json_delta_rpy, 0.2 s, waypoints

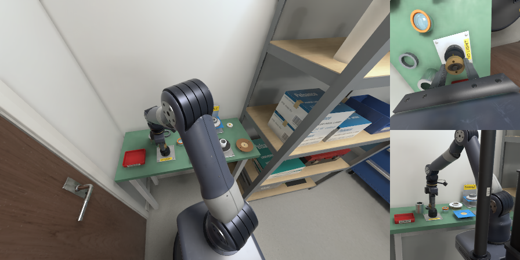R 505 185 90, 0 0 -100, -100 3 0, 43. Base. Camera 18 132 692, 66 -19 -72, -28 -96 0

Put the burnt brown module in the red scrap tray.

{"arm": {"position": {"x": 2.5, "y": 62.6, "z": -1.9}, "rotation": {"roll": -0.2, "pitch": 0.1, "yaw": 16.8}, "grip": 0.31}, "base": {"forward": -0.1, "left": 0.2, "turn_left": 0.0}}
